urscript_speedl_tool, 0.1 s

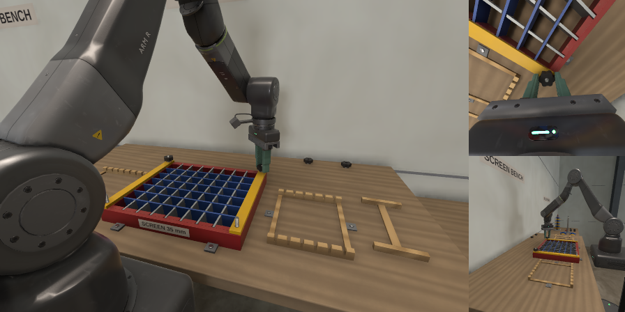R 81 280 635, 0 100 0, -37 0 93, 32. Base. Camera 345, -1 36 93, 100 2 0

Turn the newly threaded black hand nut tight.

speedl(in_tool([0.000, 0.000, 0.000, -0.01, 0.00, 2.27]), a=5)
rq_move(255)
set_base([0.000, 0.000, 0.00])
